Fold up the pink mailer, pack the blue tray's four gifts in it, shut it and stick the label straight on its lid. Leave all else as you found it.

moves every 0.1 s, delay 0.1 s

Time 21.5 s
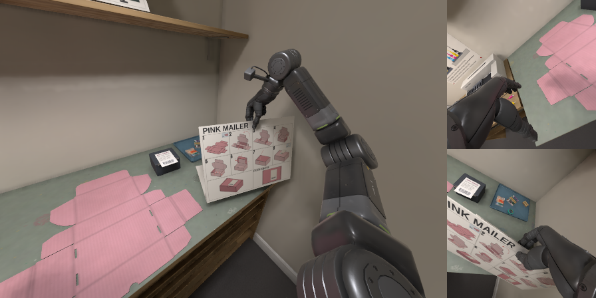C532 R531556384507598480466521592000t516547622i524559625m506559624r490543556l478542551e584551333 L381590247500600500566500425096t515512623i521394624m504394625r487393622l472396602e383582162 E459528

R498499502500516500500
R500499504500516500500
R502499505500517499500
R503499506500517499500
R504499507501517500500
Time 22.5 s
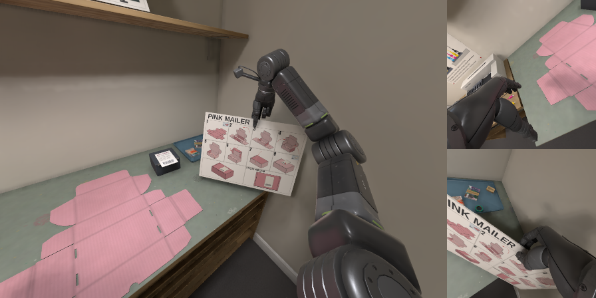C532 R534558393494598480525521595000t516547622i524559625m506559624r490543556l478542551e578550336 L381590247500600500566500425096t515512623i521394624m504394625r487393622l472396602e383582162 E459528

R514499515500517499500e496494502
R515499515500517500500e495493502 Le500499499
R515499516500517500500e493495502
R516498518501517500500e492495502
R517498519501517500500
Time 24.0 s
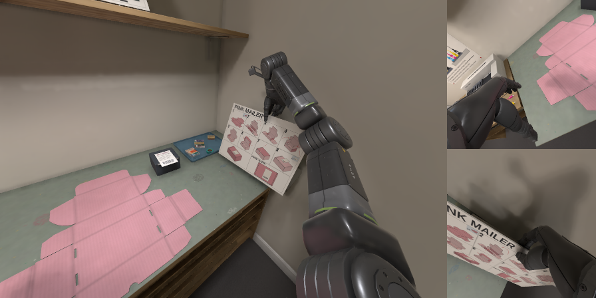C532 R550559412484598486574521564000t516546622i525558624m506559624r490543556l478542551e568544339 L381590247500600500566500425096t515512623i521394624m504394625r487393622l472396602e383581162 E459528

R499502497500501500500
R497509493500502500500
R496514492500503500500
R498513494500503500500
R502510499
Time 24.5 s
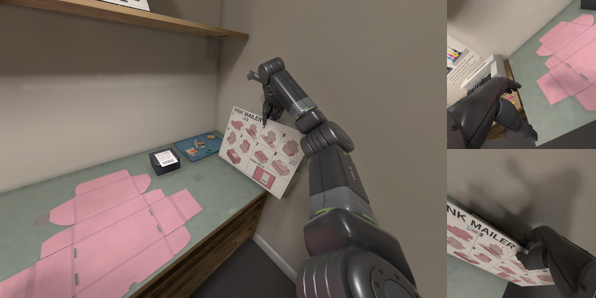C532 R549564411484598487576520562000t516546622i525558624m506559624r490543556l478542551e570546339 L381590247500600500566500425096t515512623i521394624m504394625r487393622l472396602e383581162 E459528

R508508505
R513510509m499487494
R514512511i495483492
R515513512
R515512512
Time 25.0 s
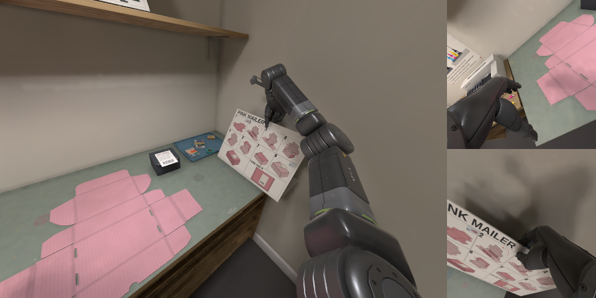C532 R554568415484598487577521561000t515547622i524558624m505559624r490543556l478542551e571548339 L381590247500600500566500425096t515512623i521394624m504394625r487393622l472396602e383581162 E459528

R512507509
R507503504500501500500
hold
hold
hold
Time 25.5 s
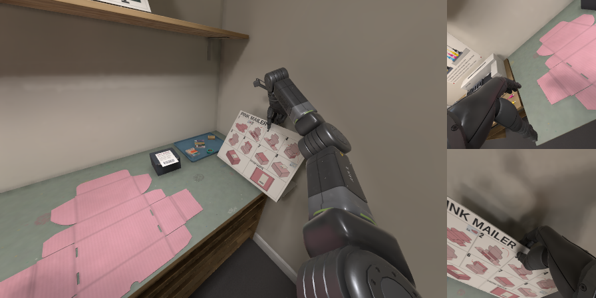C532 R558570418483598487577521561000t515547622i523558624m505559624r490543556l478542551e570548340 L381590247500600500566500425096t515512623i521394624m504394625r487393622l472396602e383581163 E459528

R502505501t504520490i498487495m500490495
Rt501507497i499496498m500496498
Rt500499500i500501500m500501500
Rt500499500i500502500
Rt500499500i500502500m500502500
R502502500t500500499i500503500m500503500
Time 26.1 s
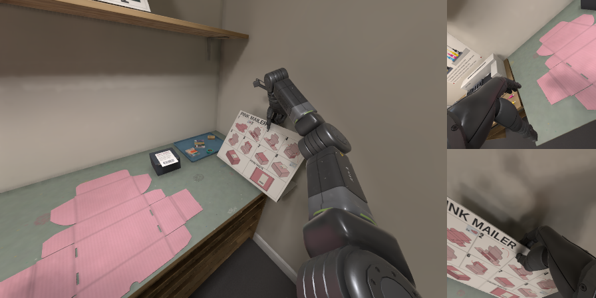C532 R558570418483598487577521561001t514543623i523559624m505559624r490543556l478542551e570548340 L381590247500600500566500425096t515512623i521394624m504394625r487393622l472396602e383581162 E459528

Rt500493500i500506500m500506500r500499501l500499501
Rt501482501i501512501m500512501l500500503
Rt501473501i501517501m501516501r500498506l500499504
Rt501474500i501512501m501512501r500499504l501498506
Rt500489500i500505500m501505500r500498507
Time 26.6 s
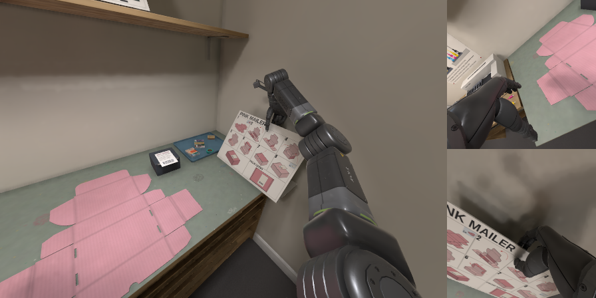C532 R558571418484598487577521560031t515526624i524572625m505572625r490542558l478541554e570548340 L381590247500600500566500425096t515512623i521394624m504394625r487393622l472396602e383581162 E459528

Rt500500501l501500502
R500494499t500505501i500499500m500499500r500499504l501500502
R499475499
R497456497500499500500
R491451491501497500500e487474499
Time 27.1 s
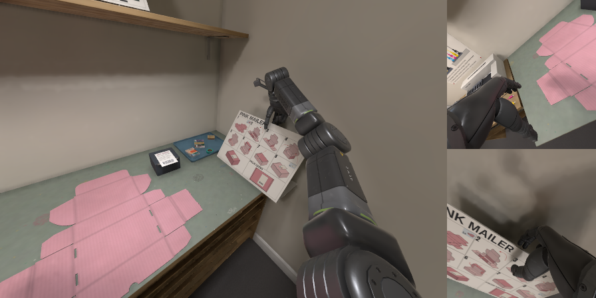C532 R558568418483598487577521560045t515517625i524576625m506577625r490540565l479540559e568547340 L381590247500600500566500425096t515512623i521394624m504394625r487393622l472396602e383581162 E459528

R487460485502493499500
R485474481502488499500
R483487479502483500500
R481494477502481500500
R481495476502481500500
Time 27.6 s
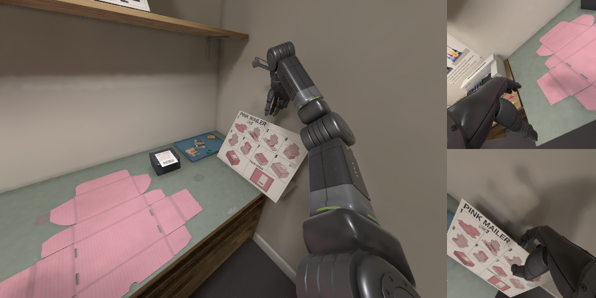C532 R552551411486598487566519573044t515517625i524576625m506577625r490540566l479540559e569541339 L381590247500600500566500425096t515512623i521394624m504394625r487393622l472396602e383581162 E459528

R480495476503481500500
R480496476503480500500
R480497476502480500500
R480499476502480500500
R480501476502481501500
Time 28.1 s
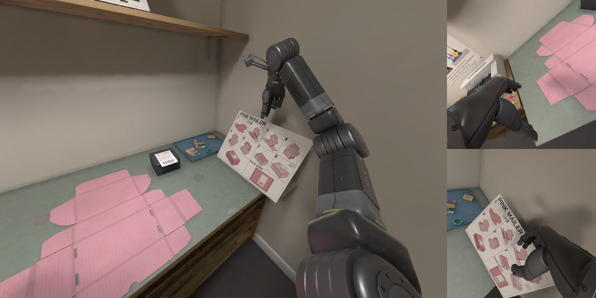C532 R542549399492599488537514592044t515517625i524576625m506577625r490540566l479540559e578546336 L381590247500600500566500425096t515512623i521394624m504394625r487393622l472396602e383581162 E459528

R482504476502481501500
R482507476502481500500
R483509477502481500500
R483510477502480500500
R483510476503480500500
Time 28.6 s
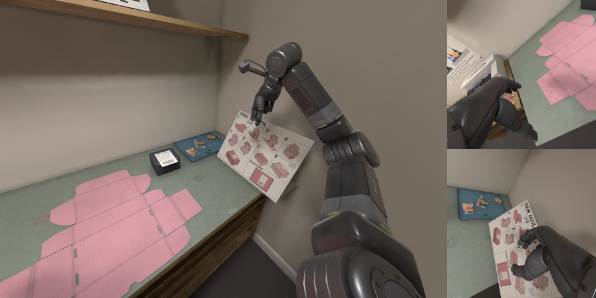C532 R532552387496599491503510600044t515517625i524576625m506577625r490540566l479540559e585550332 L381590247500600500566500425096t515512623i521394624m504394625r487393622l472396602e383581162 E459528

R482510476503480500500
R483510476502481500500
R483510477502481500500
R482510477502481501500
R483510477502481501500
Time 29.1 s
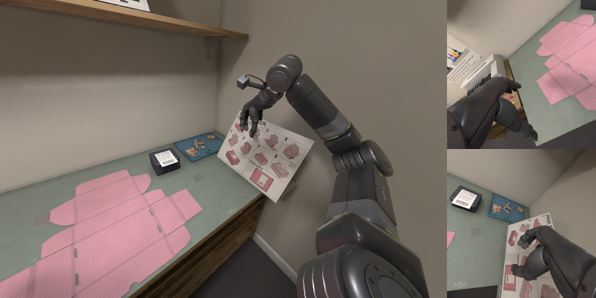C532 R523558375499600495468505595044t515517625i524576625m506577625r490540566l479540559e591553328 L381590247500600500566500425096t515512623i521394624m504394625r487393622l472396602e383581162 E459528

R483510476503481500500
R483510476503480500500
R484510478502482500500
R490506486501489500500
hold
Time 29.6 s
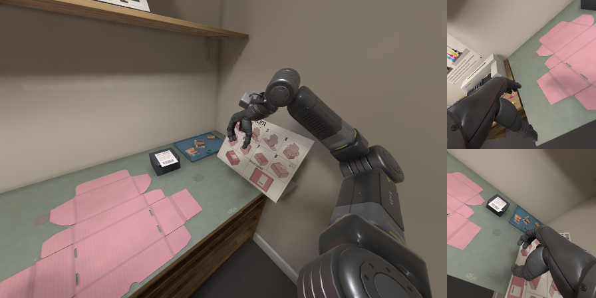C532 R514564364500600500438500578044t515517625i524576625m506577625r490540566l479540559e595555325 L381590247500600500566500425096t515512623i521394624m504394625r487393622l472396602e383581162 E459528

hold
hold
hold
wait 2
R500500501
hold
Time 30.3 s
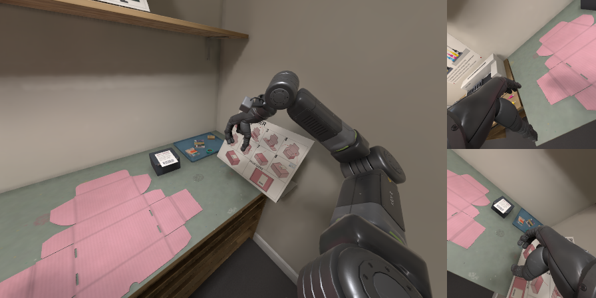C532 R513565362500600500435500576044t515517625i524576625m506577625r490540566l479540559e595555325 L381590247500600500566500425096t515512623i521394624m504394625r487393622l472396602e383581162 E459528

hold
hold
E509502
E532508
E565517
E596525
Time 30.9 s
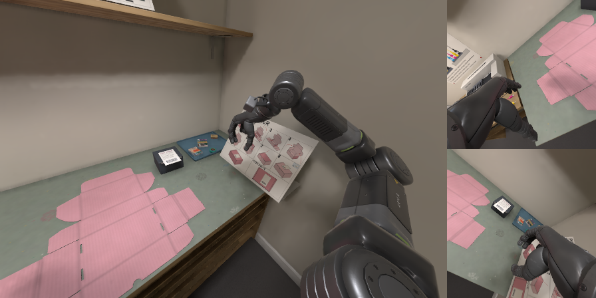C533 R519565362500600500438500579044t515517625i524576625m506577625r490540566l479540559e599555321 L382589252500600500563500422096t515512623i521394624m504394625r487393622l472396602e380581167 E461528

E614530
E614530
E596526
E564517
hold
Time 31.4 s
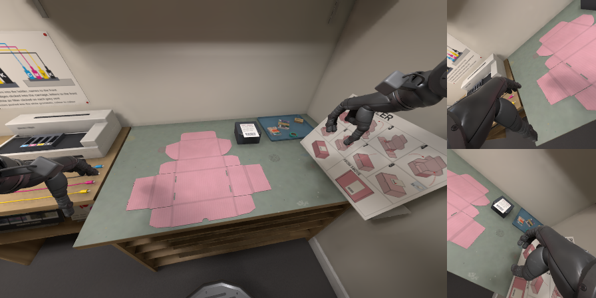C543 R585561332500600500488500599044t515517625i524576625m506577625r490540566l479540559e632551256 L411586310500600500513500401096t515512623i521394624m504394625r487393622l472396602e365578238 E493537

hold
hold
hold
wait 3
Li499500500m500504500
Li498500500m500524497r500516501l500505502
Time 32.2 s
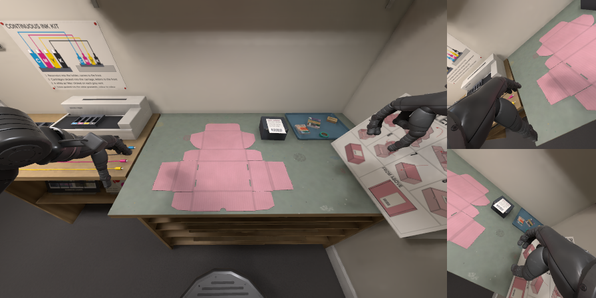C544 R597560322500600500500500600044t515517625i524576625m506577625r490540566l479540559e634550240 L421585319500600500502500400096t515512623i521394624m504394625r487393622l472396602e367577254 E499538

Li496500500m501550480r500543492l502529507
Li495500500m502555456r502562465l506558491
Lm502534457r503548448l507558463
Lm501512473l505533455
Lm501503492l501507467
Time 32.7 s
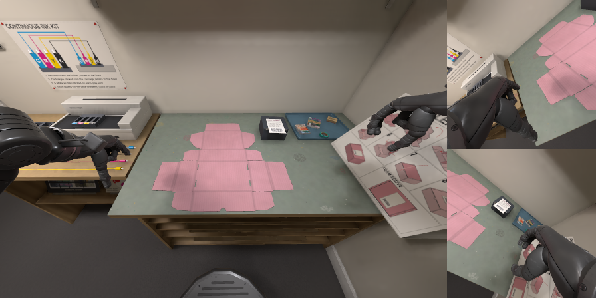C544 R597560322500600500500500600044t515517625i524576625m506577625r490540566l479540559e634550240 L421585319500600500502500400072t515512623i516396624m506455582r490460580l479460582e367577254 E499538

Lm500501495r500500495l500500489
Lr500499495l500500495
Rt500498500i500503501m500497499 Lr500499496
Rt500490501i498512502m499484491 Lr500500498
Rt500480501i495519501m499472474
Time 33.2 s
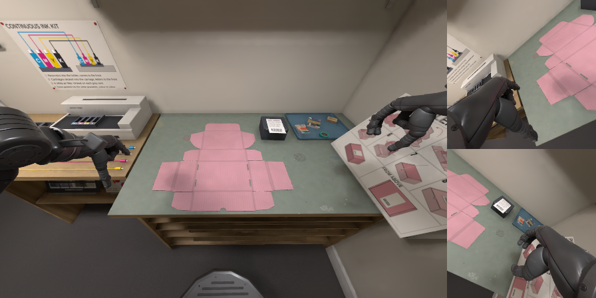C544 R597560322500600500500500600045t515516625i524578626m506575624r490540566l479540559e634550240 L421585319500600500502500400071t515512623i515396624m506456575r490460566l478461560e367577254 E499538

Rt500475499i495521499m500472457
Rt500480497i494517496m502484463
Rm501495480
Ri497505498m500498493
Rm500500496
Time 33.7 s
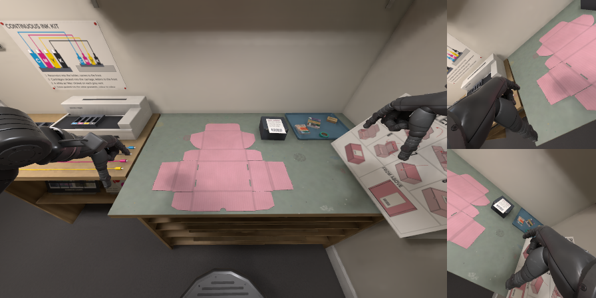C544 R597560322500600500500500600070t515488623i516605624m506543578r490540566l479540559e634550240 L421585319500600500502500400071t515512623i515396624m506456574r490460567l478461560e367577254 E499538

hold
Rm500501498
hold
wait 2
R489508498501492501500t500509502i500490502 L505505499501508499500t500496501i500504501
R479518497501484501500t500515502i500484502 L511510499501516499500t500491501i500509501
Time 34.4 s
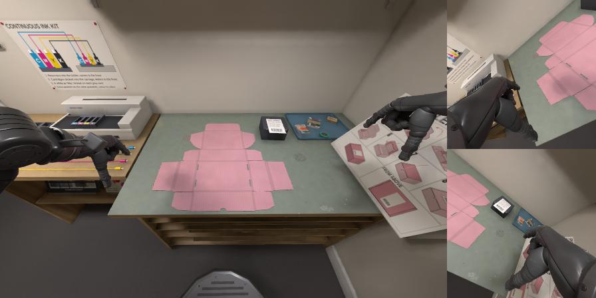C544 R596561322500600500498500600072t515488623i515606624m506544575r490540566l479540559e634551240 L421585319500600500500500400071t515512623i515397624m506456574r490460567l478461560e367577254 E499538

R475522497501480501500t500515500i500483497 L513512498501519499500t500489501i500512500
R475522498502480501500t500511495i500488491 L514511498501520498500t500488500
R476522498502480502500t500509489i500489483 L514511498502520498500t500489495
R475523497501480502500t501511484i501490487 L514512498502520498500t500488488i500505490
R475522497501481502500t501510487i501492492 L513512498501519498500t500488484i500511483
